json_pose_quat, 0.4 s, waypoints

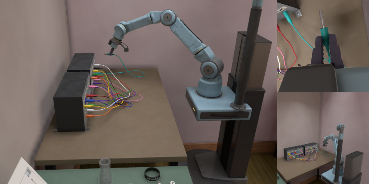R 687 -302 163, 42 -9 -90, -21 -98 0, 11. Base. Camera 612 1573 748, -6 -90 -43, -100 6 1
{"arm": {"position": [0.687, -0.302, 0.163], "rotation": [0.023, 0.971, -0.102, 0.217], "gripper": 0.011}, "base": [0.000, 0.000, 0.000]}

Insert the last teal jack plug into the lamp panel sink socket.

{"arm": {"position": [0.693, -0.152, 0.168], "rotation": [0.017, 0.974, -0.070, 0.216], "gripper": 0.000}}
